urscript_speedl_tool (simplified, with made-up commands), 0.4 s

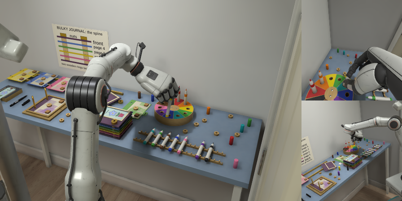R 83 667 1138, 36 87 33, 79 -9 -60, 0, tips 29 51 178, 30 78 175, 8 57 90, -14 54 83, -31 53 78. Base. Camera 811, 0 52 86, 100 0 0

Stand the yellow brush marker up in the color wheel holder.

speedl(in_tool([0.098, 0.039, 0.024, -0.02, 0.64, 0.16]), a=5)
rq_move(255)
set_thumb([0.000, 0.000, 0.000])
set_index([0.000, 0.000, 0.000])
set_middle([0.000, 0.000, 0.000])
set_ring([0.000, 0.000, 0.000])
set_little([0.000, 0.000, 0.000])
set_base([0.000, 0.000, 0.000])
